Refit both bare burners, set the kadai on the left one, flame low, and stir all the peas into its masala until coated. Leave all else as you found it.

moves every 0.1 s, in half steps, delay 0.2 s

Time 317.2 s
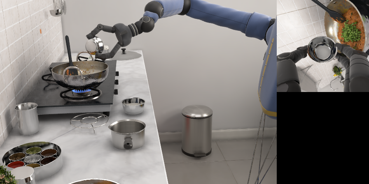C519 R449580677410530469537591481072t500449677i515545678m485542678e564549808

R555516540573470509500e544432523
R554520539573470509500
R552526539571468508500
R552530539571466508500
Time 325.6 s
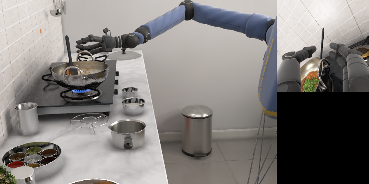C519 R422587717403500475481566573038t500469677i515529678m485529678e574561828

R472492491t500508498i500494499m500494499
R479494492t500502500i500498500m500498500
R480496490t500508498i500494498m500493498
R480498490t500498501i500501501m500500501
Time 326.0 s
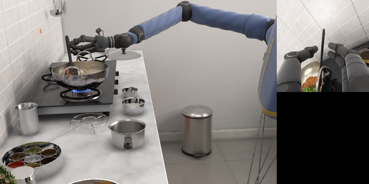C519 R414586715403500475482566573027t500475676i515524678m485525678e569562822

R488498494m500501501
Rm500502501
R502496499i500501500
hold
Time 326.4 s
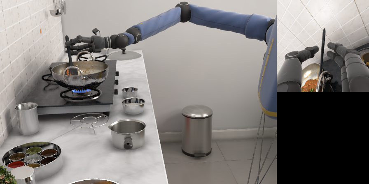C519 R411587714403501475481566573027t500475676i515524678m485524678e567563819

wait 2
Rt500505500i500495500m500494500
hold
Rt500505500i500495500m500494500
Rt500505500i500495500m500494500
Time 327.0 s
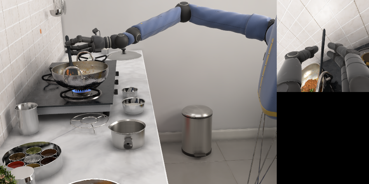C519 R410586714403500475481566573026t500475677i515524678m485523678e567563819

Rt500505500i500495500m500494500
Rt500505500i500495500m500494500
Rt500505500i500495500m500494500
Rt500505500i500495500m500494500
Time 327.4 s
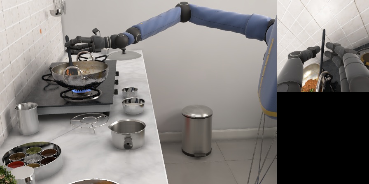C519 R411586714403500475481566573012t500482677i515517678m485515678e567563819

Rt500500499i500495500m500499499
Rt500502499i500499499m500497498
Rt500513494i500492496m500489495
Rt500525488i500484492m500481492
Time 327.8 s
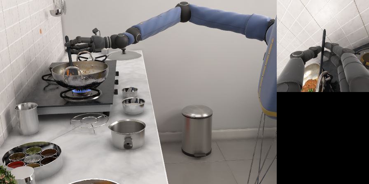C519 R411586714403500475481566573005t500485677i515512679m485511679e567563819

Rt500531483i500478489m500475488
hold
hold
hold
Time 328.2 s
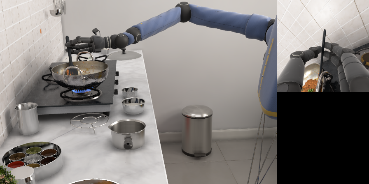C519 R411586714403500475481566573001t500487676i515511677m485510678e567563819

hold
hold
R508488489505502502500e496490491
R514478478513504505500e494474483
